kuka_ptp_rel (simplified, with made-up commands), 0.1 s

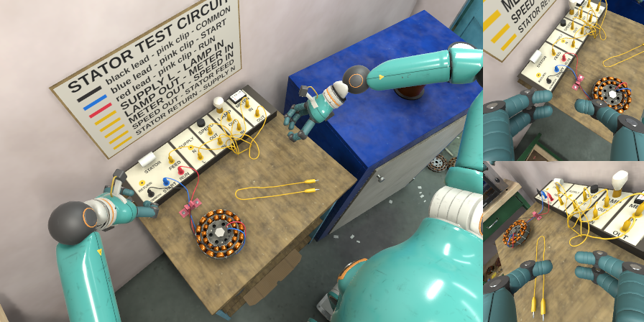R joints 162 94 -146 113 -27 30 -123, 531 -217 125, 36 67 -65, 65 -68 -34, 29, tips 0 -24 129, 12 23 130, -12 23 131. L joints 114 70 -59 73 -69 85 -125, 637 214 216, 23 -46 -86, -92 -39 -4, 29, tips 0 24 130, 12 -23 131, -12 -22 131. Torso joints 387. Base. Camera 253 241 942, 34 -32 -88, -73 -68 -3

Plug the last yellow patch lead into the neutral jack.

R: PTP_REL {A1 -0.56, A2 -1.37, A3 3.07, A4 0.45, A5 -4.51, A6 5.84, A7 5.79}
R: GRIP(29.7)
L: PTP_REL {A1 0.93, A2 0.38, A3 -1.88, A4 0.07, A5 1.02, A6 -0.80, A7 -0.29}
L: GRIP(29.4)
